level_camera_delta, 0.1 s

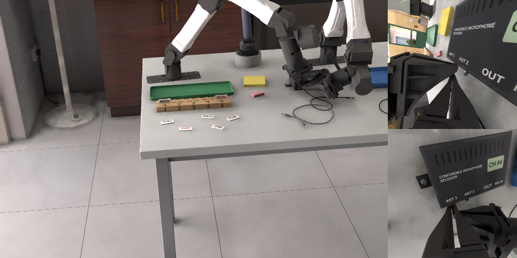R 329 814 1798, 32 95 -3, 95 -32 7, 8. L 341 817 1776, -89 44 6, 45 89 4, 4. Camera 1624, -2 48 88, 100 5 0

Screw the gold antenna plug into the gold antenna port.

R500500500500500500520 L500500500500500500496
